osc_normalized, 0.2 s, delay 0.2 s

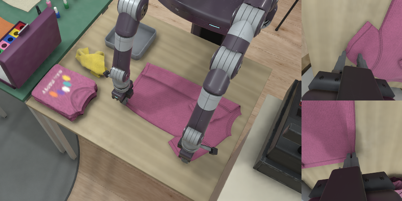R 475 -164 15, 0 0 -100, 100 1 0, 4. L 561 200 23, -1 0 -100, -100 -3 1, 36. Base. Camera 1016 298 1300, -41 -25 -88, -51 86 0

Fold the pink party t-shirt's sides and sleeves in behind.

[0.000, 0.000, 0.000, 0.000, 0.000, 0.000, 0.92, -0.002, -0.001, 0.006, 0.000, 0.000, 0.000, 0.23, 0.000, 0.000, 0.000]
